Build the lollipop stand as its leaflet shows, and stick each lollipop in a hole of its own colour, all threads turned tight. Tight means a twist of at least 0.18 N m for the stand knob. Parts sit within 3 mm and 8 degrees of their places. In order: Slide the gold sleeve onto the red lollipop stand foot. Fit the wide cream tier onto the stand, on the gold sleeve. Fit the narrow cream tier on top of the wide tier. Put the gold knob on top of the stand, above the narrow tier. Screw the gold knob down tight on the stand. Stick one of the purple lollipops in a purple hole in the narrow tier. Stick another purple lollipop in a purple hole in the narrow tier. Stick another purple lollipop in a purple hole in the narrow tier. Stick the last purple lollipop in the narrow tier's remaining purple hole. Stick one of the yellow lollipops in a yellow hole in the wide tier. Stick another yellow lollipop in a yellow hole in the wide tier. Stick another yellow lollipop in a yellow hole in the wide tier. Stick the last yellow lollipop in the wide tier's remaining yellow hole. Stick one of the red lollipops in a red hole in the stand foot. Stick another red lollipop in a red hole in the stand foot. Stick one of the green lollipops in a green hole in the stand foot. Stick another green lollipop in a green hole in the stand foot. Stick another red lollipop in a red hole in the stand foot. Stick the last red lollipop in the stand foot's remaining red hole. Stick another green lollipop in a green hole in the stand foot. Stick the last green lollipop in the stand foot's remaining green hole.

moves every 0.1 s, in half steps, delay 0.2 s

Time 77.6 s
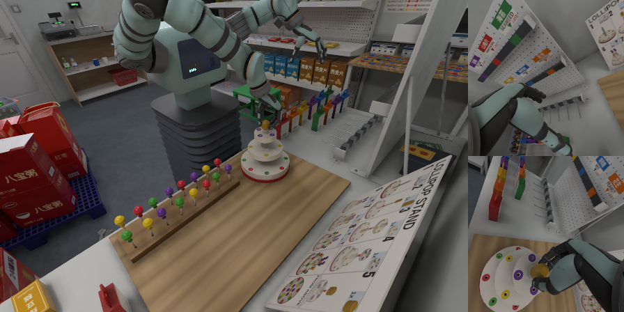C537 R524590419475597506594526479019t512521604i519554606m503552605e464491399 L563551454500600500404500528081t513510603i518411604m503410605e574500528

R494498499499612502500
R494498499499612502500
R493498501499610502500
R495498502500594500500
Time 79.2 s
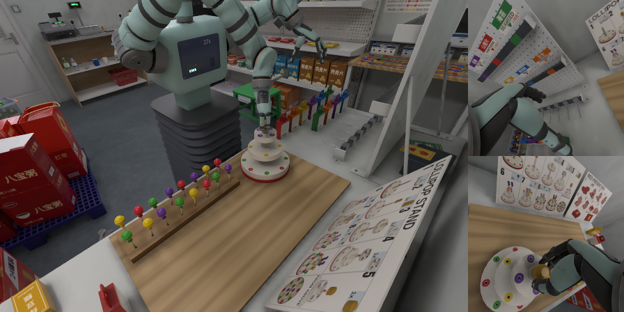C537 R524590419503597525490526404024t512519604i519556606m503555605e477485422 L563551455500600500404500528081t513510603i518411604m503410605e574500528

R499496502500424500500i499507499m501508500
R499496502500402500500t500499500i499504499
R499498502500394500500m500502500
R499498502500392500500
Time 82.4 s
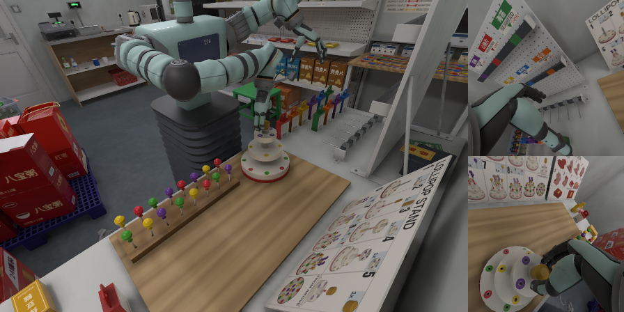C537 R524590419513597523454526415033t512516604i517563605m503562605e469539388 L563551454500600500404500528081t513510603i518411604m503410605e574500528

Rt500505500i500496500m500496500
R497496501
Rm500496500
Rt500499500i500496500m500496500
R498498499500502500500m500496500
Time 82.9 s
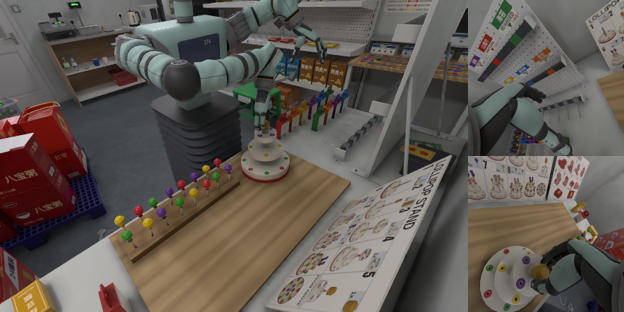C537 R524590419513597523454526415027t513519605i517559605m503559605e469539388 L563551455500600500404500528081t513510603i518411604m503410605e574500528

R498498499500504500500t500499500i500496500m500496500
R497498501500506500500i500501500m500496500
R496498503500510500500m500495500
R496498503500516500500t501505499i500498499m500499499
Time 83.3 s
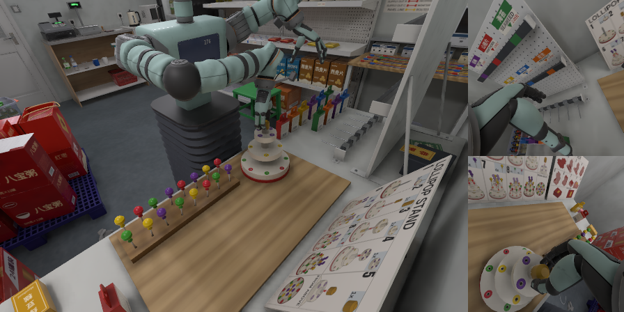C537 R524590419513597522451526417025t512518605i517557605m503555605e469538388 L563551454500600500404500528081t513510603i518411604m503410605e574500528

R496498503500526500500t501513497i500492498m501497498
R496498503500546500500t502520495i500488497m501495498
R496498503500566500500t502515496i500491498
R495496504501588498500
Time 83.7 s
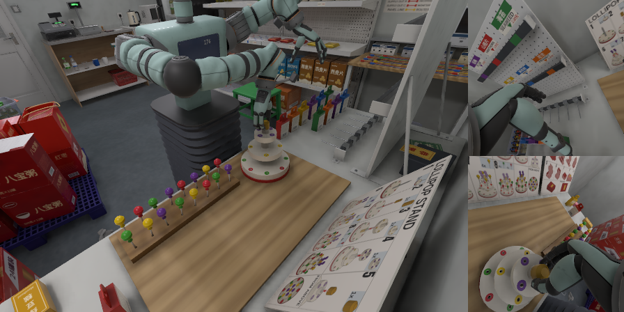C537 R524590419516597520438526426022t512520604i518556605m503554605e471535389 L563551454500600500404500528081t513510603i518411604m503410605e574500528

R495498504501606498500t502516496i499490498m500494498
R497498505500614500500t502518495i499488497m500493497
R498496504500614500500t502521494i499487496m500492497
R500496504501614498500
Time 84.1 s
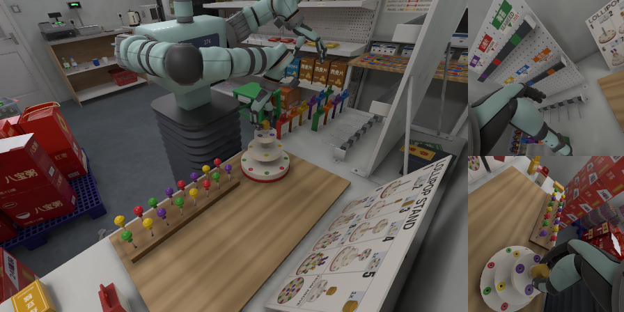C537 R524590419526597504405526485021t512521604i518555605m503555605e472528391 L563551455500600500404500528081t513510603i518411604m503410605e574500528

R500498504501614498500t503520494
R501498503501612498500
R502498501501612498500
R502498501501614498500
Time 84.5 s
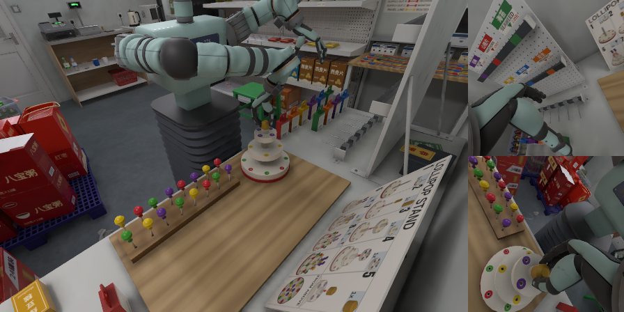C537 R524590420519597482428526565021t512521604i518555605m503554605e468526387 L563551454500600500404500528081t513510603i518411604m503410605e574500528

R503498499501614498500e461478476
R503496499501614498500
R502496496499614497500
R502498496499612497500
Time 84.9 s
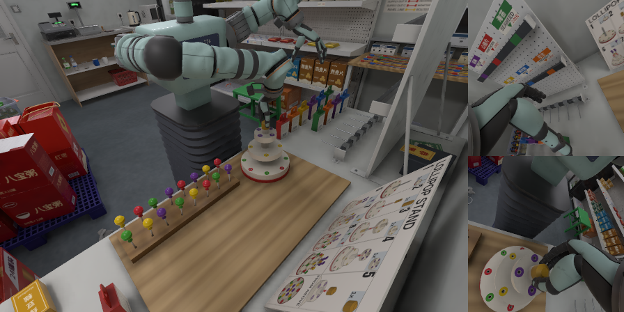C537 R524590420498597474505526596021t513521604i518555605m503554605e461522382 L563551455500600500404500528081t513510603i518411604m503410605e574500528

R500498496501612498500e489432512
R500496496500614500500
R498496495500614500500
R497496496500612500500
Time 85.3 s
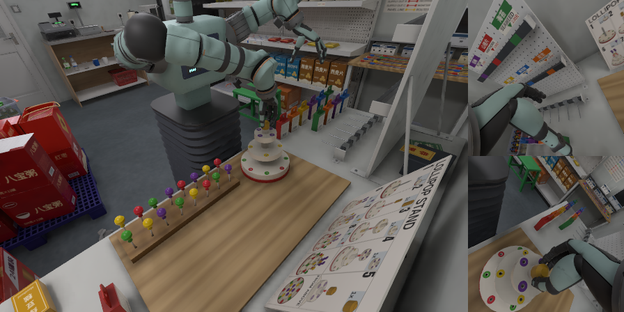C537 R525590420479597485577526558021t513521604i518555605m503554605e458507385 L563551454500600500404500528081t513510603i518411604m503410605e574500528

R495498497500614500500
R495498497498614499500
R495496497497614501500
R494496499499614502500
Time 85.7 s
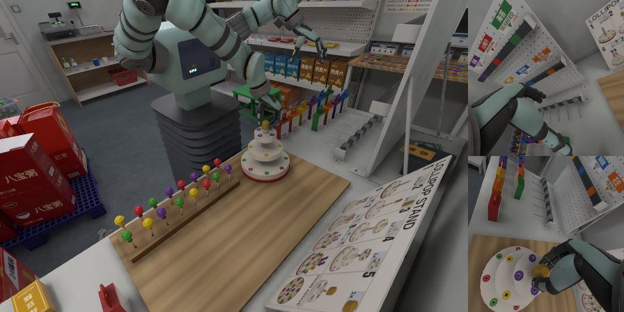C537 R525590419476597510591526467021t513521604i518555605m503554605e465489402 L563551454500600500404500528081t513510603i518411604m503410605e574500528

R492498498499614502500
R492498498499614502500
R493496501499612502500
R493496501499596502500
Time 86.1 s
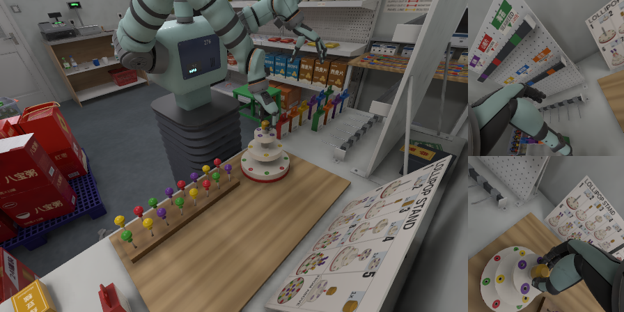C537 R524590419492597525532526409021t513521604i518555605m503554605e474484419 L563551455500600500404500528081t513510603i518411604m503410605e574500528

R495498502500572500500
R495498502500540500500e511508506
hold
Rt504517495i499490497m501494498
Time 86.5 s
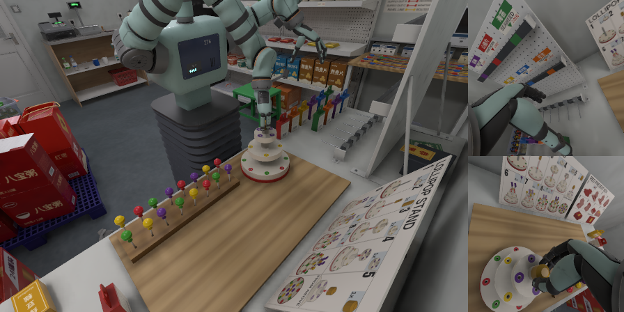C537 R524590419506597525480525405021t512521604i518554605m503554605e478485425 L563551455500600500404500528081t513510603i518411604m503410605e574500528

Rt504514496i499492497m501495498
Rt503512497i499493498m500496499
R497496501502498501500t501504499i500498499m500499499
R499496502502496501500t499500500i500500501m499500500
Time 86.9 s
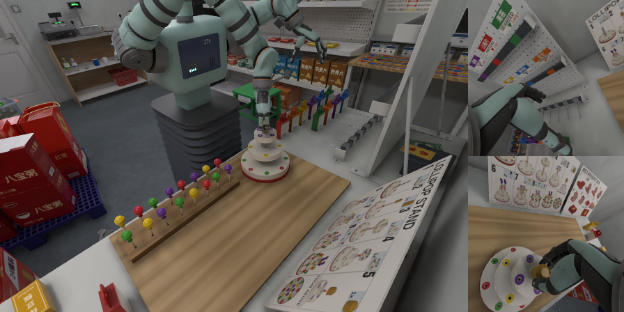C537 R524590419506597525479525406021t512521604i518555605m504554605e478485425 L563551454500600500404500528081t513510603i518411604m503410605e574500528

R497498501500492500500t499499500i500501500m500501500
R497498501500486500500t500498500i500501500m500502500
R499498502500468500500t500498500i500502500m500503500
R499498502501450498500t500495500i500505500m500507500
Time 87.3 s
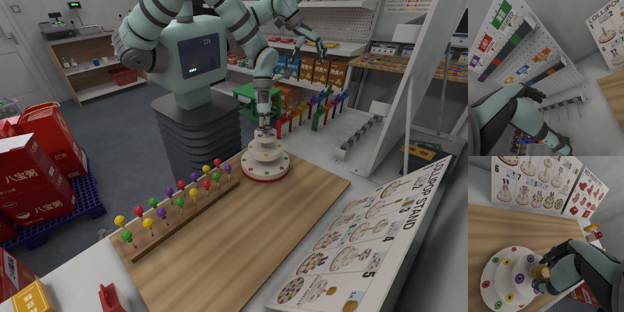C537 R524590419504597525484525405024t512519605i518557605m503555605e478485424 L563551454500600500404500528081t513510603i518411604m503410605e574500528

R500498500500424500500t501497500i500505500
R500496500500402500500t501499500i499503500
R499496502501394498500m501501500
R499498502500392500500
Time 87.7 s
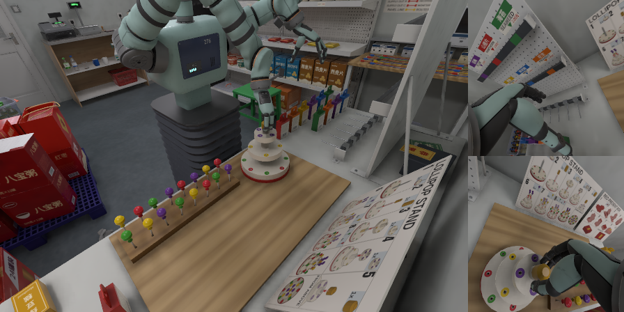C537 R524590419492597524529526408033t512515605i518561605m503562605e473485417 L563551455500600500404500528081t513510603i518411604m503410605e574500528

R501498503500392500500
R500498504501392498500
R498496504501394498500
R498496504501394498500
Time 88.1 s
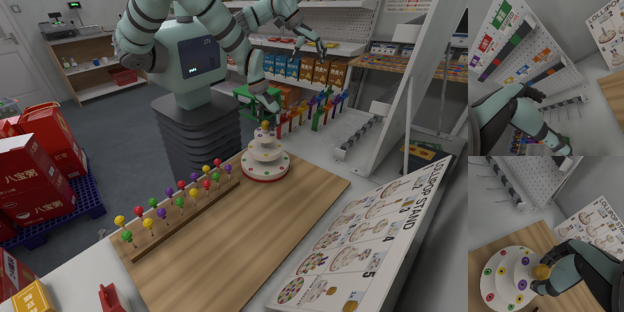C537 R524590419476597510588526460033t512516604i518562605m504562605e465491400 L563551454500600500404500528081t513510603i518411604m503410605e574500528

R495498504503392490500
R494498503509392484500
R492496498512392482500
R492496498517396482500
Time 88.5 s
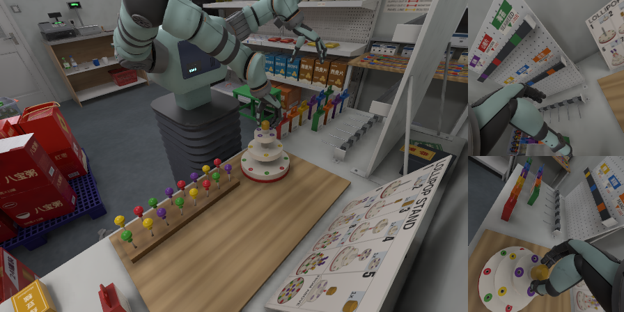C537 R525590420480598491590522539033t512516604i518562605m504562605e455507383 L563551455500600500404500528081t513510603i518411604m503410605e574500528

R494498499521410487500
R496498500522430489500
R496496503515462494500
R498496504505488498500
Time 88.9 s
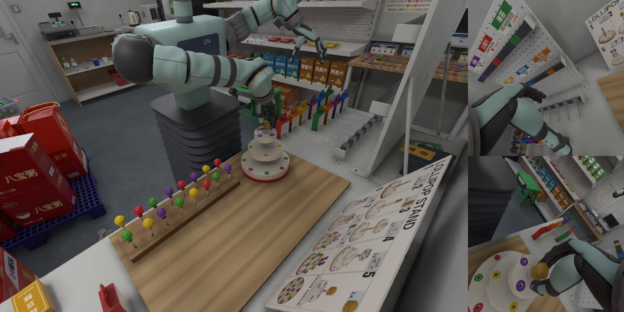C537 R524590419498600496542504591033t512516604i518562605m504562605e451529376 L563551454500600500404500528081t513510603i518411604m503410605e574500528

hold
hold
R497500501t500503500i500497500m500497500
R498500499499502502500t500505500i500495500m500495500
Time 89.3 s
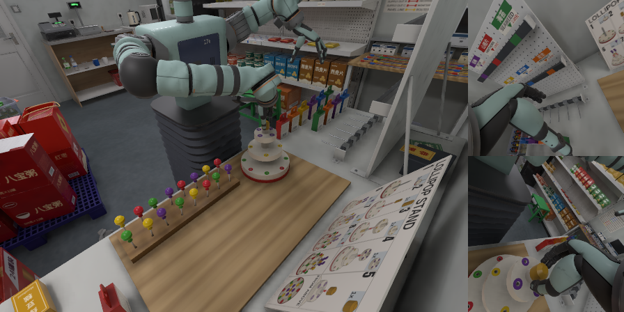C537 R524590419500600500532500595033t512516604i518562605m504562605e451531376 L563551455500600500404500528081t513510603i518411604m503410605e574500528

R498500499t500505500i500495500m500495500
R497498501t500505500i500494500m500495500
R496498503500502500500t500504500i500499500m500495500
R497498501500504500500t500504500m500495500
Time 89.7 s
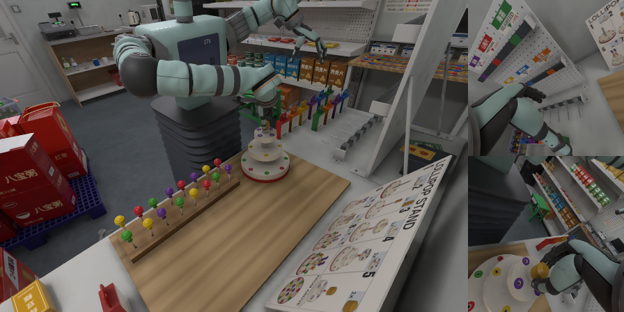C537 R524590419500600500532500595023t513521604i518558606m504557605e451531376 L563551454500600500404500528081t513510603i518411604m503410605e574500528

R496498500500506500500t500500499i500498500m500499500e500492500
R496498500500508500500t501512496i500489497m500497498
R497500501500516500500t503523492i499481494m500493497
R497500501500528500500t504530487i499477491m500489495
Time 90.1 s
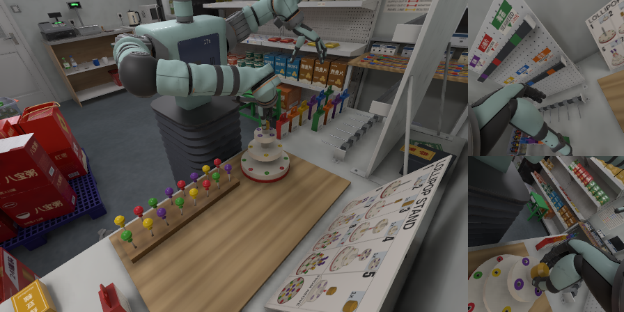C537 R524590419499600500536500593022t512522604i518557606m504555606e451529376 L563551454500600500404500528081t513510603i518411604m503410605e574500528

R496500500498546499500t504531487
R498500499498562499500i499477491
R498500499500568500500t506530487e492434507
R498500499500566500500t507530486
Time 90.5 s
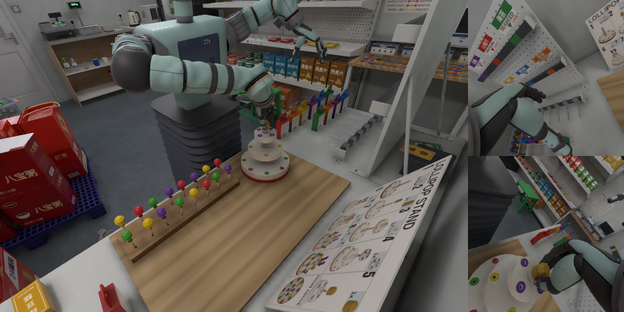C537 R524591419499600499560501580017t510525604i517555605m503553605e447523375 L563551455500600500404500528081t513510603i518411604m503410605e574500528

R499500497498564499500
R498500499500558500500e517448523
R497500501502554501500
R496500498500556500500
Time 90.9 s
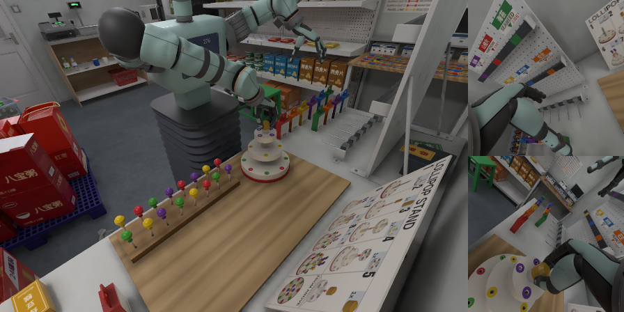C537 R524591419499600499591501541017t511525604i514555605m503553604e449507380 L563551455500600500404500528081t513510603i518411604m503410605e574500528

R496500498498568499500
R498500499498584499500
R498500499498582499500
R496500498498568499500
